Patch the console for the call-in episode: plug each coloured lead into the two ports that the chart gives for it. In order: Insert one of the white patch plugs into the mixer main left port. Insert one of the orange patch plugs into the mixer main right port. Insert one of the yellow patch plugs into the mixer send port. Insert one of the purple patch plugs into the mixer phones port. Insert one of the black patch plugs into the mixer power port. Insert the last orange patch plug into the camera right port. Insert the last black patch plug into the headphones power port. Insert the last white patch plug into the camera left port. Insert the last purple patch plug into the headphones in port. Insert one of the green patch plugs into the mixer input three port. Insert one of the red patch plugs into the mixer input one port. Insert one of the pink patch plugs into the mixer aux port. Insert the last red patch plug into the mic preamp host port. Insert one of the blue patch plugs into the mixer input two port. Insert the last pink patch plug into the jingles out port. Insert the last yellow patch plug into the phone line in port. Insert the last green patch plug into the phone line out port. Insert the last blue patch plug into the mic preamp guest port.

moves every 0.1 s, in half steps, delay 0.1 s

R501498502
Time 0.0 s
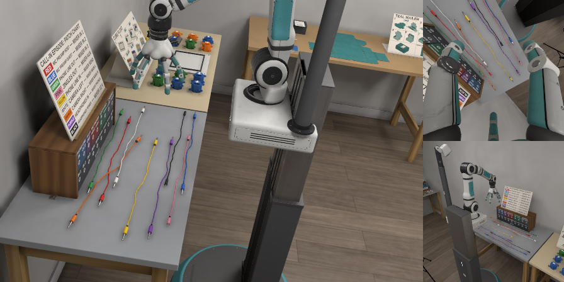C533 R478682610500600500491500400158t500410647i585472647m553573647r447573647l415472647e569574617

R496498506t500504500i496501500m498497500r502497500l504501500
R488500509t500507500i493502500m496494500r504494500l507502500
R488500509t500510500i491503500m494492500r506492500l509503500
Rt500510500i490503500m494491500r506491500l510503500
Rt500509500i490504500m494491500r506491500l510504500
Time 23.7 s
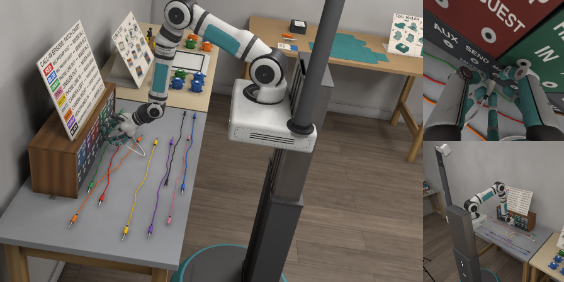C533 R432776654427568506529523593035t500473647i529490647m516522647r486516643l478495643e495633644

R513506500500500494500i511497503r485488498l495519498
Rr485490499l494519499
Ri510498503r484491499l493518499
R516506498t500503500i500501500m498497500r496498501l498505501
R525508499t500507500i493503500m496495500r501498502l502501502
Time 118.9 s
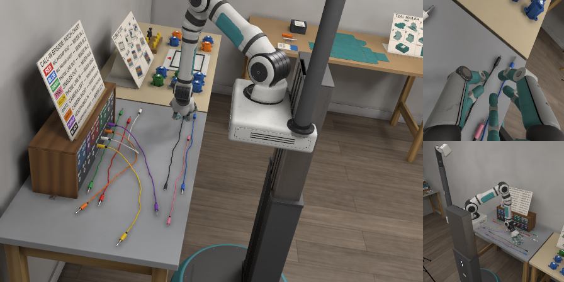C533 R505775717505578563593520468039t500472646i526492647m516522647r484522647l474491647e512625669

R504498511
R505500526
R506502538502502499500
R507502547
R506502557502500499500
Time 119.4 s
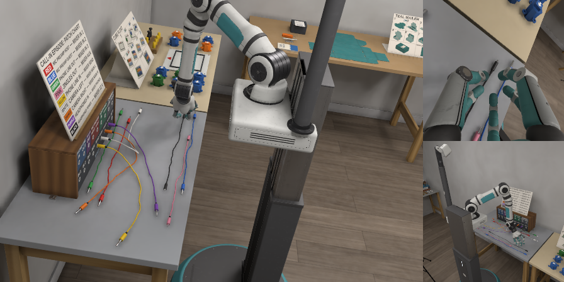C533 R506775725506577563593520468039t500472646i526492647m516522647r484522647l474491647e515627673

R506502562503500501500
R506506557504500500500
R507512548
R506518532
R503524514
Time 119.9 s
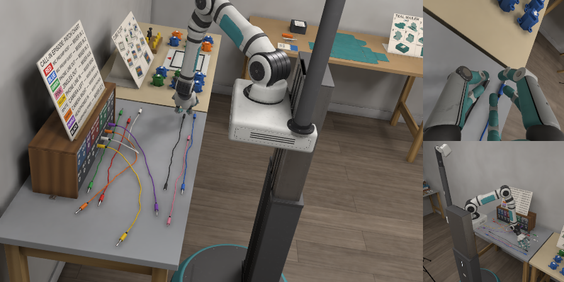C533 R507778739506576565593520468039t500472646i526492647m516522647r484522647l474491647e519630679

R501528504
R502528499
R502524499
R503522497
R501516497
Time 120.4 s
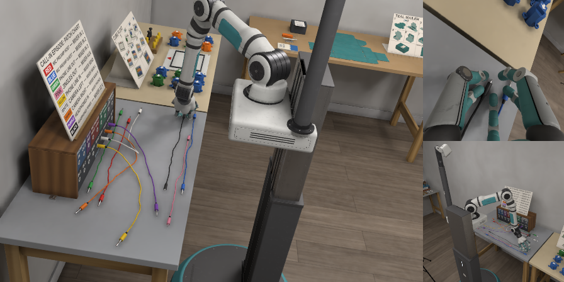C533 R507785740506576565593520468039t500472646i526492647m516522647r484522647l474491647e518638682

R501508497
R502502499
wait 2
R501502497t500501500i498500500m499499500r500499500l501501500
R502504495t500505500i495502500m497496500r503496500l505502500
R502504493t500508500i492503500m495493500r504493500l508504500
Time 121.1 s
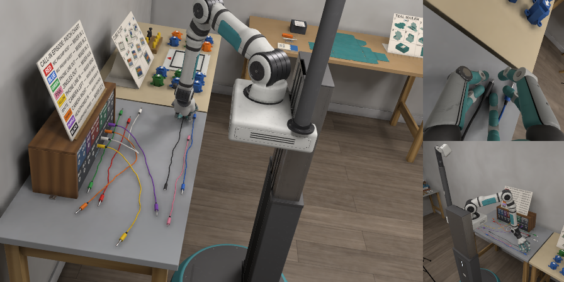C533 R507787739506576565593520468037t500473646i526492647m516522647r486521646l476491646e518640682

Rt500510500m494492500r504492500l504503500
R502502495t500504500i495502500m497495500r502496500l504503500
R502502495t500504500i495501500m497496500r502496500l504502500
Rt500502499i495501498m497496498r502496498l505503498
Rt500506497i491503495m495492495r504492495l509505495
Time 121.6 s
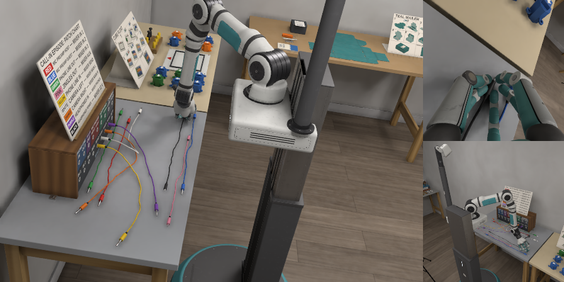C533 R507788738506576565593520468020t500482646i517495647m510514647r491516647l484492647e517641682

R502500499t500509495i487504492m492489492r507487492l513507492
Rt500508496i489504494l513507493
R502492499l510507494
R501482497t500498501i502500501m501502501r499496499l501504499
R504472494t500498502i503500502m502502502r498496500l500504500
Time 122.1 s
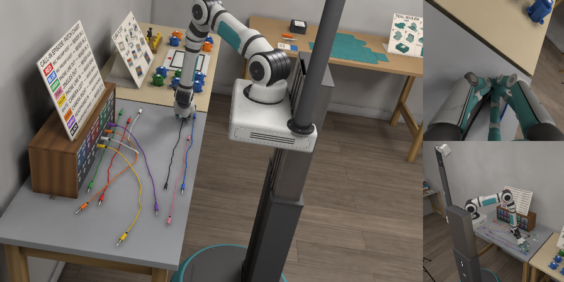C533 R507788738506576565593520468008t500488644i509496643m505508642r495514645l489493645e517641682

R508466488
R518474474500496500500l501504499
R529486457500494500500t500498501i503499502m502503502r497498500l498503500
R538496447500494500500i503499502m502503502r497498501l498503501
R538498447500494500500r496497501l498504501
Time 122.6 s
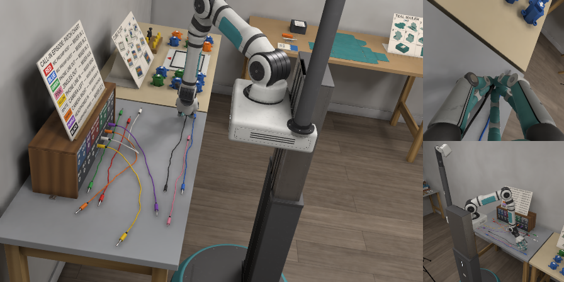C533 R511782733504576565593520471013t500486646i512496645m507510645r493515646l486493646e518634681

R534500453500494500500
R528502462r498496499l501504499
R520506473500496500500r499495498
R513510482l502505498
Rr500494498l503505498
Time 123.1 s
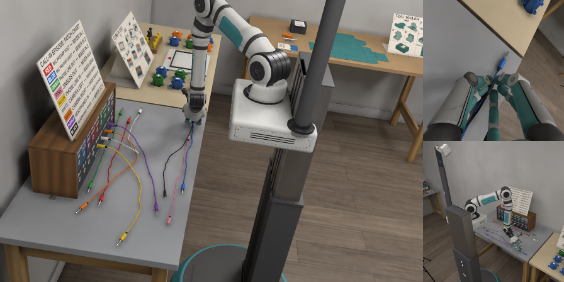C533 R518783722501576565595520475017t500484646i515495646m509512646r490515648l483493648e518634681

R503502497r500494498
Rl503506498
Rr500493497
Rt500498500i503499500m502502500r499495497l501506497
R502502499t500495500i506498500m504505500r496498497l498505497
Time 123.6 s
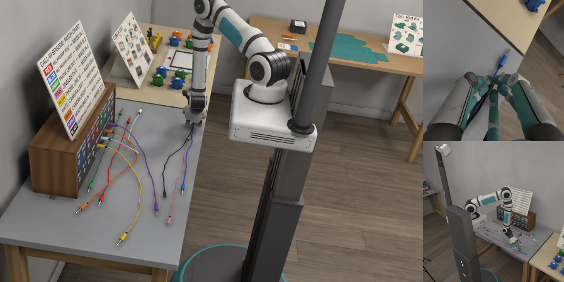C533 R519784721501576565595520475017t500484646i515495646m509512646r490515647l483493647e518635681

R501504502t500491500i509497500m506508500r493502497l493503497
R501504502r493503498l492503498
R501502502r494503499l493502499
R503500501l495501500
R503498501r498501500l498500500
